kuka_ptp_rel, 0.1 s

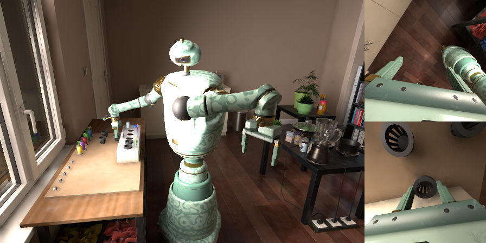R joints -26 56 29 82 91 -93 35, 246 -642 66, 0 0 -100, -50 -87 1, 56. L joints 103 13 73 113 34 127 7, 213 580 392, 0 0 -100, 0 -100 0, 110. Torso joints 323. Base. Camera 878 970 772, -59 -73 -33, -78 62 1

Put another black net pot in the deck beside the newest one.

R: PTP_REL {A1 -3.27, A2 0.88, A3 3.69, A4 3.03, A5 2.42, A6 -2.32, A7 3.92}
R: GRIP(53.2)
